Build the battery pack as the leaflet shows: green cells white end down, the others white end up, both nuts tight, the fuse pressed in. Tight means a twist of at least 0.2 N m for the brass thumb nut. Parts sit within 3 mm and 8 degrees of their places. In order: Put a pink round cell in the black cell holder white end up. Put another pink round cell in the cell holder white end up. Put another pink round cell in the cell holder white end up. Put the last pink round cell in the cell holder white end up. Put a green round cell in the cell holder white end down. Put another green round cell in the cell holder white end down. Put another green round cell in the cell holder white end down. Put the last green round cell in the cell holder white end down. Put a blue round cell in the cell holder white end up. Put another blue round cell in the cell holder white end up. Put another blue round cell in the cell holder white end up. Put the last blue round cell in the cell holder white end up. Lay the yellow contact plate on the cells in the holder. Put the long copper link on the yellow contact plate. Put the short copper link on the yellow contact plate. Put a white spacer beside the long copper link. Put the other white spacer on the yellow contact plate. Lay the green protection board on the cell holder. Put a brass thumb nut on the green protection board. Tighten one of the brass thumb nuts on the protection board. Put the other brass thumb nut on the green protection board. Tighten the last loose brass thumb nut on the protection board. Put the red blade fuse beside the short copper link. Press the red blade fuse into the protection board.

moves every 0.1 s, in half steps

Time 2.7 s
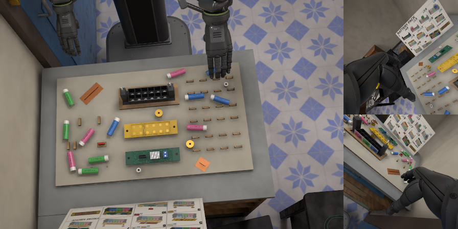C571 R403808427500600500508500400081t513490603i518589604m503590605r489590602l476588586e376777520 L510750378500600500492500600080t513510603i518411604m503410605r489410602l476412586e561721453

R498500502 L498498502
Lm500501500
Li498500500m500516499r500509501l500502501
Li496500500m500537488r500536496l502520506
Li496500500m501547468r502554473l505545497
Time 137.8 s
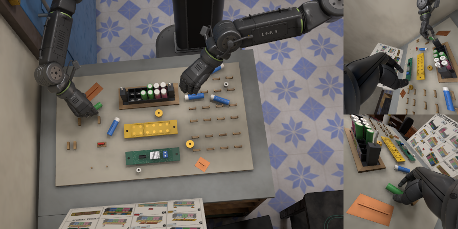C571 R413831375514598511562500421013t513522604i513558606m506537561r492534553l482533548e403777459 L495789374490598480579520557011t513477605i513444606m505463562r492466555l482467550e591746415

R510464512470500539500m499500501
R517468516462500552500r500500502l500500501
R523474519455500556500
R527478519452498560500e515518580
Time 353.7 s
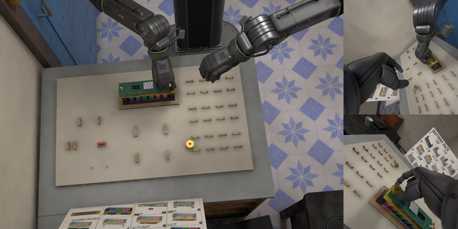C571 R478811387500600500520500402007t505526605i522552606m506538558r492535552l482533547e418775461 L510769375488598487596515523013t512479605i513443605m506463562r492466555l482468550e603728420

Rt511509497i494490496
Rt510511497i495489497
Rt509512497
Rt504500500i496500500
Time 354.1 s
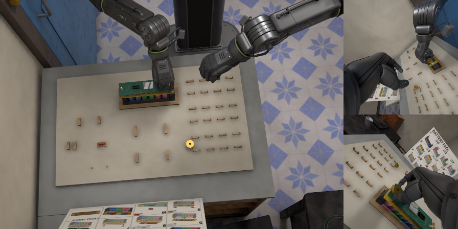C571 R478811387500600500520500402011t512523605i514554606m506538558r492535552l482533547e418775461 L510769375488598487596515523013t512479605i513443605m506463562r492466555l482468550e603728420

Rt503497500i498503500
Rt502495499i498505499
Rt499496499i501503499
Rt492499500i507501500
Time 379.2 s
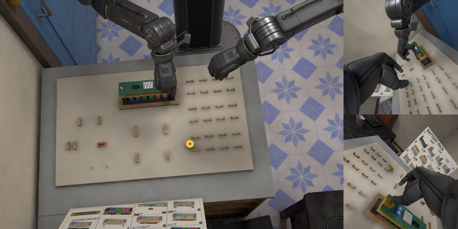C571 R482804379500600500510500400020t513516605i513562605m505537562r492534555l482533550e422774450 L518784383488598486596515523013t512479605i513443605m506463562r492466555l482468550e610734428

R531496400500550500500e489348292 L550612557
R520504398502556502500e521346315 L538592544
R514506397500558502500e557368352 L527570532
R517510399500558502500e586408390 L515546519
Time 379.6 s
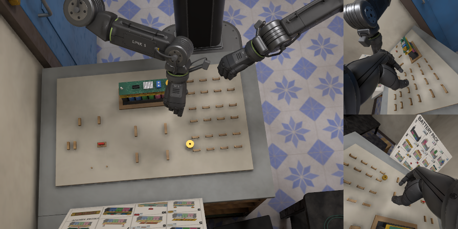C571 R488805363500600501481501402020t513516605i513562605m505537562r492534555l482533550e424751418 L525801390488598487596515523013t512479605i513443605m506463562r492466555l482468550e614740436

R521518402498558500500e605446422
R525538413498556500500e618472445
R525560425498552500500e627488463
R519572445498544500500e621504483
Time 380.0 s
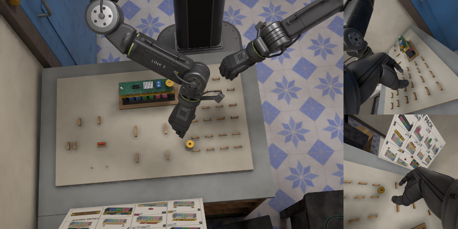C571 R492811347500600501450501413020t513516605i513562605m505537562r492534555l482533550e442744407 L526804391488598487596515523013t512479605i513443605m506463562r492466555l482468550e614741437

R513574464498536500500e610520499
R507568483498526500500
R503556496498516500500
R499538504 L497498504
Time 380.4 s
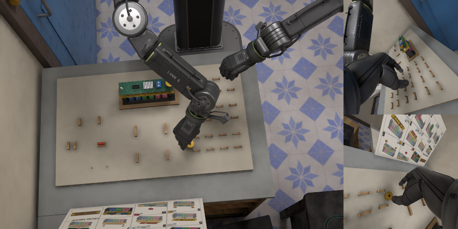C571 R494822342500600501436501423020t513516605i513562605m505537562r492534555l482533550e457747408 L526804391488598487596515523013t512479605i513443605m506463562r492466555l482468550e614741437

R499522506
R499510504500502500500
hold
R499500504
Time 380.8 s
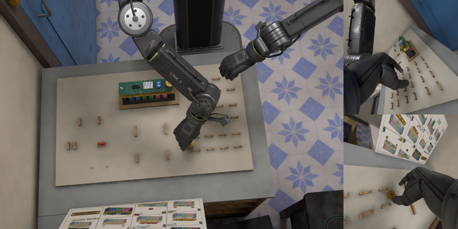C571 R494825342500600500434501425020t513516605i513562605m505537562r492534555l482533550e460749409 L526804391488598487596515523013t512479605i513443605m506463562r492466555l482468550e614741437

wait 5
R497498504
hold
hold
R497500504
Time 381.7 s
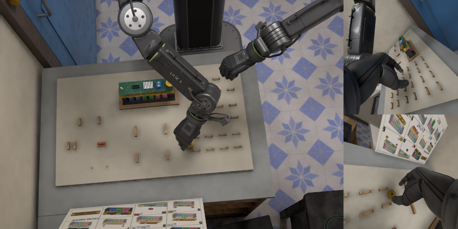C571 R494825342500600501434501425020t513516605i513562605m505537562r492534555l482533550e459749409 L526804391488598487596515523013t512479605i513443605m506463562r492466555l482468550e614741437

R497510504
R497522506
R499532506
R499538506
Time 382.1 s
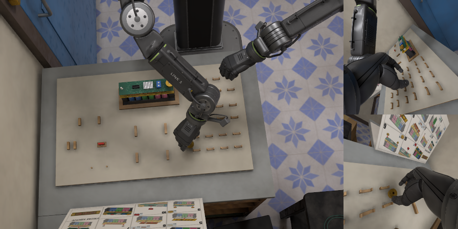C571 R494828342500600501434501425020t513516605i513562605m505537562r492534555l482533550e461750410 L526804391488598487596515523013t512479605i513443605m506463562r492466555l482468550e614741437

R499534504
R497528504
R497516504498500502500
hold
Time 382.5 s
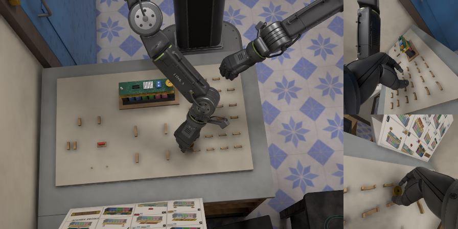C571 R494833342500600501434501425020t513516605i513562605m505537562r492534555l482533550e466752412 L526804391488598487596515523013t512479605i513443605m506463562r492466555l482468550e614741437

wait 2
R497498504
Rt499500500
Rt499506500i500495500
hold
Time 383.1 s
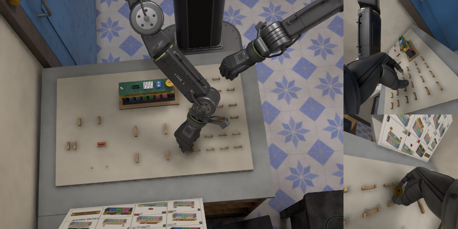C571 R494834343500600500434500425019t513518605i513561605m505537562r492534555l482533550e466752412 L526804391488598487596515523013t512479605i513443605m506463562r492466555l482468550e614741437

Ri500495500
Rt500505500i500495500
Rt500500499i500495500
Rt500503499i500497499
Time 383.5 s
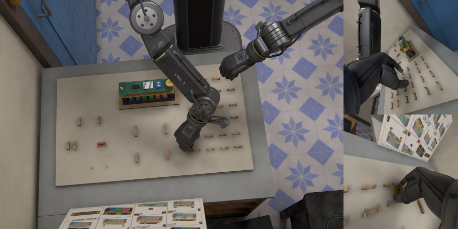C571 R494834343500600500434500425012t512522605i513557606m505537562r492534555l482533550e466753412 L526804391488598487596515523013t512479605i513443605m506463562r492466555l482468550e614741437

Rt501507498i501493498m500500498r500500499l500500499
Rt501512497i501490497m500500497r500500497l500500498
R497496504
R497492504m500500497l501500498
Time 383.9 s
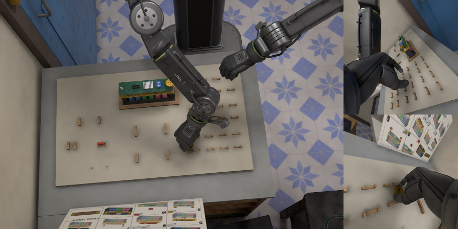C571 R494834343500600500434500425011t513523604i513556605m505537560r492534553l482533549e466753412 L526804391488598487596515523013t512479605i513443605m506463562r492466555l482468550e614741437

R498486502m500500497r500500498l501500498
R500480502r500500498
R500478502m500500497r500500498l500500498
R499480504
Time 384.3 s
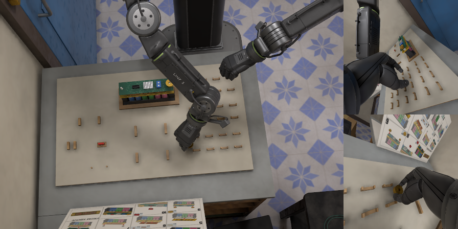C571 R494831343500600500434500425011t513523604i512556605m505537557r492533551l483533546e464752411 L526804391488598487596515523013t512479605i513443605m506463562r492466555l482468550e614741437

R497484504m500500498r500500498l500500498
Rt500510498i502490497m500500498r500500498
hold
Rm500501498r500501498l500501498
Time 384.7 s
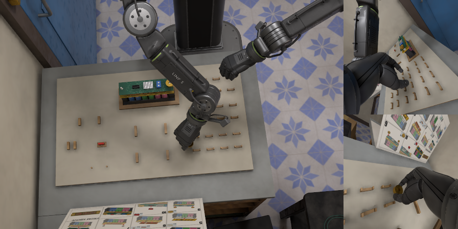C571 R494830343500600500434500425011t513523604i513555605m505537554r492533549l482533545e462751410 L526804391488598487596515523013t512479605i513443605m506463562r492466555l482468550e614741437

hold
hold
R495484505500496500500
R488470510500494500500r500501500l500501500
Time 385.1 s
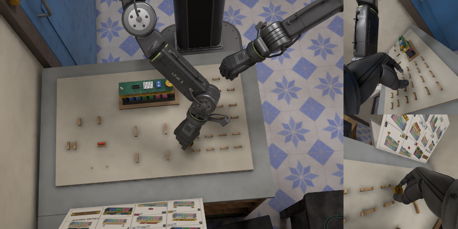C571 R493829343500600500435500424011t512523604i513555605m505538553r492534548l482534543e462751410 L526804391488598487596515523013t512479605i513443605m506463562r492466555l482468550e614741437

R469460523500484500500e413476487
R450458539500474498500
R428458555500460498500
R416458565500450500500r499501499
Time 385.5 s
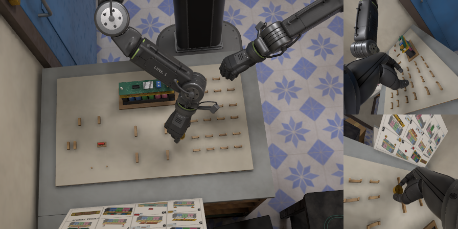C571 R485822349500600499448499414011t512523604i513555605m505538553r492535548l482535543e444747409 L526804391488598487596515523013t512479605i513443605m506463562r492466555l482468550e614741437

R413460571500442500500
R415464571500436500500
R417466570502434500500e362446551
R418466568502432500500e373440557
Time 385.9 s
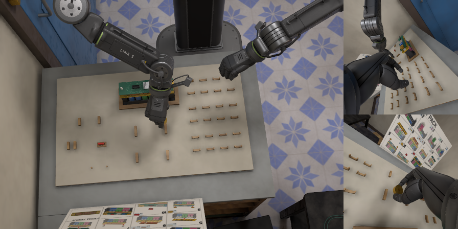C571 R471816359500600498481498402011t512523604i513555605m505538553r491536547l482535543e418740415 L526804391488598487596515523013t512479605i513443605m506463562r492466555l482468550e614741437

R418468568502432498500e382436565
R418468568500432498500e392438573
R417468570500432498500
R417466570500434498500
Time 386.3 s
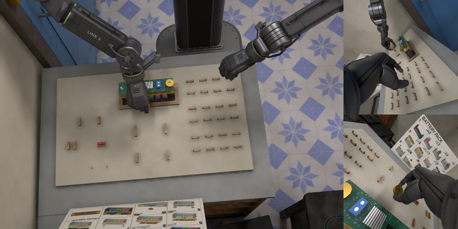C571 R458811370501600499520499402011t512523604i513555605m505538553r491536547l482535543e399730427 L526804391488598487596515523013t512479605i513443605m506463562r492466555l482468550e614741437

R415468571500438498500
R415470569500442498500
R422476564500452498500
R434484555500464498500
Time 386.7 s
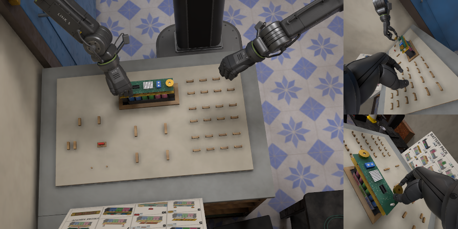C571 R446807380501600499547498412011t512523604i513555605m505538553r491536547l482535543e388720441 L525804391488598487596515523013t512479605i513443605m506463562r492466555l482468550e614741437

R454498538500476498500
R473510523
R488512512500494500500
hold
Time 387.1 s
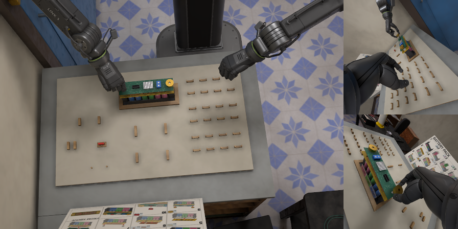C571 R440807384502600499556498417011t512523604i513555605m505538553r491536547l482535543e385717446 L525804391488598487596515523013t512479605i513443605m506463562r492466555l482468550e614741437

hold
hold
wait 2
R504498503
R506498501
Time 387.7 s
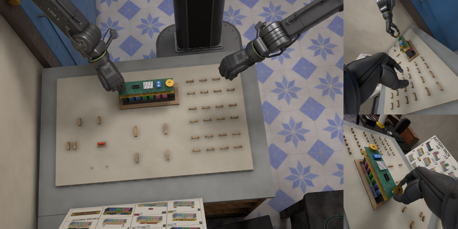C571 R440808385502600499556498417011t512523604i513555605m505538553r491536547l482535543e385717446 L526804391488598487596515523013t512479605i513443605m506463562r492466555l482468550e614741437

hold
hold
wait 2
R502500502500500502500
R504504501501500504500
